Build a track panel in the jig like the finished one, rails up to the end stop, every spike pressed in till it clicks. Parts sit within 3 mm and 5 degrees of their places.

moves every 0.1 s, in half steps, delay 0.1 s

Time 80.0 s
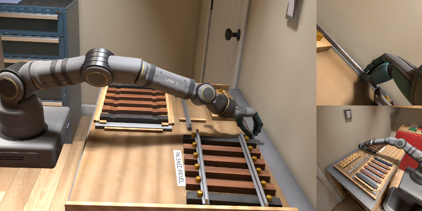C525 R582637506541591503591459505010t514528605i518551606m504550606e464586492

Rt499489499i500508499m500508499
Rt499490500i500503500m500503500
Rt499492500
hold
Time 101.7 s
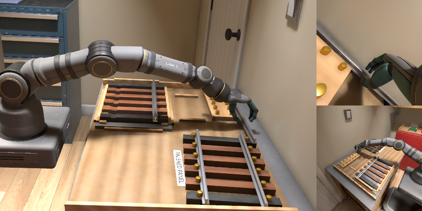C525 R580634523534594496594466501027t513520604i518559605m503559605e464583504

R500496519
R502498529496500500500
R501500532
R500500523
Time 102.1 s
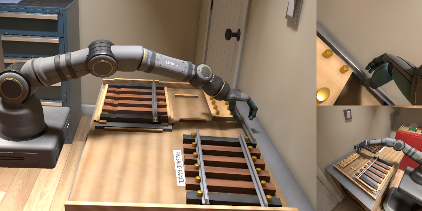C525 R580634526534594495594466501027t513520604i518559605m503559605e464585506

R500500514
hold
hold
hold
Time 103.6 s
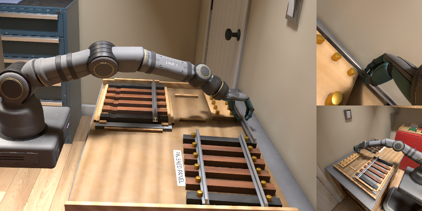C525 R579635528534594495594466502010t513528605i518551605m503550605e464585506

Rt500505500i500496500m500500499
Rt500505500i500495500m500501499
R499502498t500506500i500501500
Rt500503500i500499500m500499500
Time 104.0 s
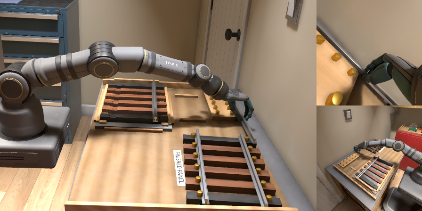C525 R579635528534594495594466502006t513532605i518550606m503551605e464585506

Rt500505498i499495498m500497499
Rt501508496i499490496m500494498
R502498499t501511495i499488495m500493497
R500492500i500489496
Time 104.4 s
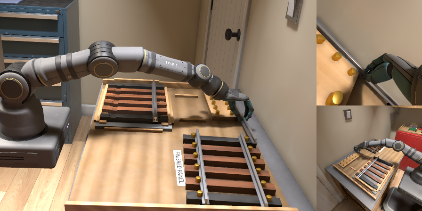C525 R579635528534594495594466502004t513532604i517548605m503549605e464585506

R499482498t501512495i500491497m501496498
R497470499t501513495m501497499
R494452499i499493498
R488438500
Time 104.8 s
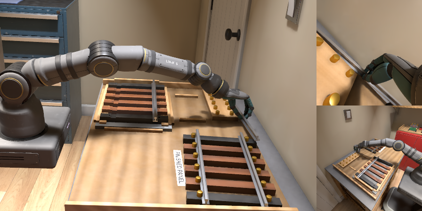C525 R579631528534594494594466502004t513532604i518547605m504549605e464583506

R470428505500500504500
R444428509501500509500
R420442512501500513500
R405458517501500516500
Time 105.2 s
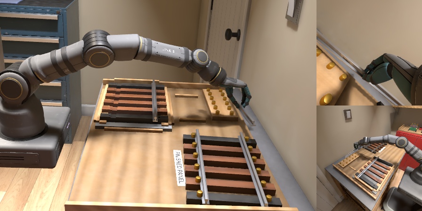C525 R572622529531595495595469502004t513532604i518548605m504549605e459572504

R397476517500500519500
R393486517501500521500
R391494518501500521500
R391498518501500521500
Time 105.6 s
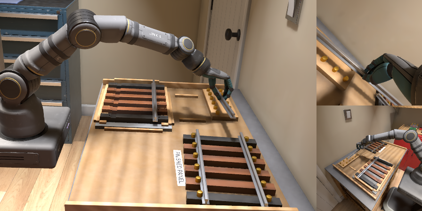C525 R555619532521598495598479502004t513532604i518548605m504549605e449559502

R391500518503500520500
R391502518503500520500e440452490
R391502518503500520500
R392504520501500521500
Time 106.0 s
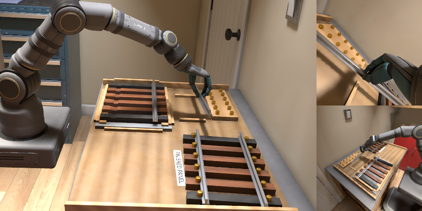C525 R538619536511599497599489502004t513532604i518548605m504549605e439551501

R392504520501500521500
R392506520501500521500
R393508517501500521500
R394508519501500521500t502513496i499492497
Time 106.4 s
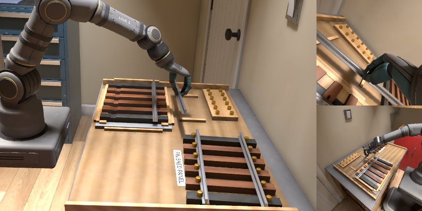C525 R520620539501600497600499502004t513532604i518548605m504549605e429545502

R394508519501500521500
R394508519501500521500
R394510519503500520500
R395510521503500520500
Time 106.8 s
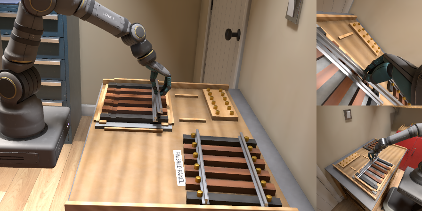C525 R501622542489599498599511502003t513532605i517548605m504549605e418541505

R394510519503500520500
R395510521501500521500
R397510520501498521500
R403510518502498518500
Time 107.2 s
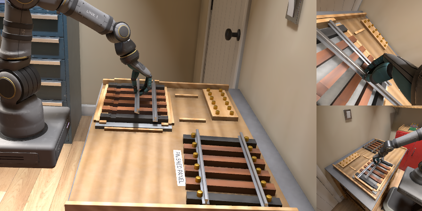C525 R485624545480598498598520502003t513532605i517548605m504549605e406540509

R415510515501500516500
R430508513501500513500
R447504510502500511500
R464502506501500509500
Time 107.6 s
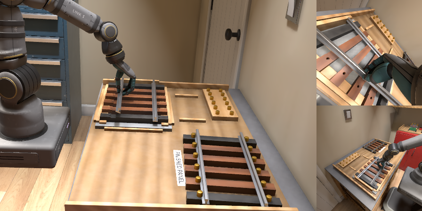C525 R472626548473596499596527503003t513532605i517548605m504549605e397540511

R479500504
hold
R497498499501500502500
hold
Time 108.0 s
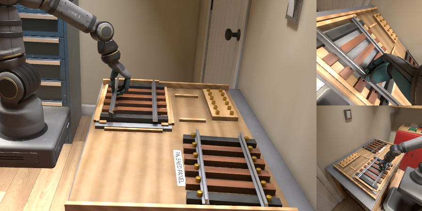C525 R470626548471596499596529503003t513532605i517548605m504549605e396540512

hold
hold
hold
R503502501507502496500
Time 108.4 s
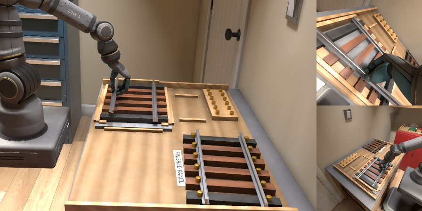C525 R470626549471596499596529503003t513532605i517548605m504549605e396540512

R503508501512504493500
R502514503512504493500
R502516503
R502516503
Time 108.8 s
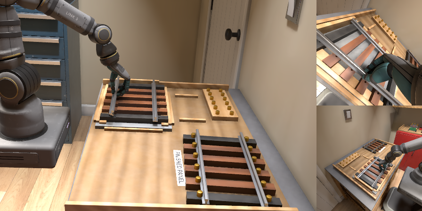C525 R470628549474596505597526503003t513532605i517548605m504549605e395540512

R503514501
R503510501501500497500
R504504500502500492500e492502510
R507502500501500483500
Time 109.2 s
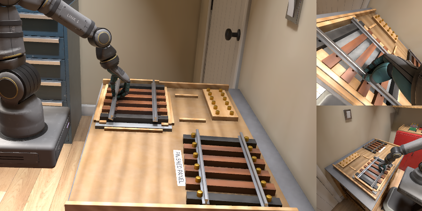C525 R470630550475597505597525503003t513532605i517548605m504549605e396540512

R506500501501500476500
R502500499500500469500
R497500499501500464500
R491500501502500461500
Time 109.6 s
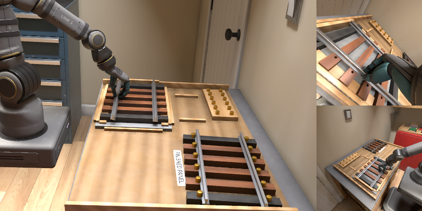C525 R471630550491599506600509503003t513532605i517548605m504549605e388542515

R490502504501500464500
R492500505501500476500
R494500506
hold
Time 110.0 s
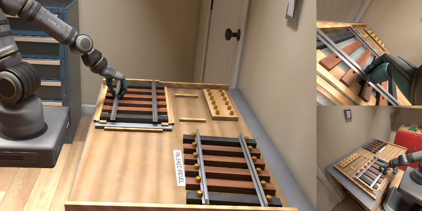C525 R470631551507600506600493503003t513532605i517548606m504549605e379545519

hold
hold
R501500502500500500500
hold
hold
